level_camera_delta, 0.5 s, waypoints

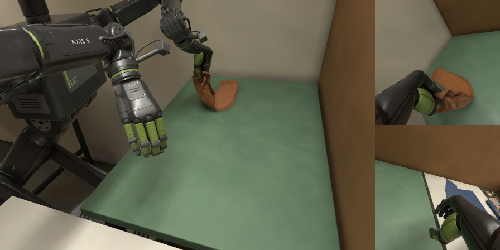R -96 319 428, 2 100 -4, 47 -4 -88, 36, tips 15 21 124, 21 72 125, 4 72 125, -13 73 121, -28 75 109. L 35 346 859, 3 100 2, -72 4 -70, 0, tips 14 -34 124, 21 -47 125, 4 -46 125, -12 -47 122, -28 -49 110. Base. Camera 1271, -4 55 84, 100 7 0

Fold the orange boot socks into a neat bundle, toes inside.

R500500500i500500500m500500501r500501500l500500501 L567513563500470500500t506462481i497521489m502510494r500500500l500500500 B500500500
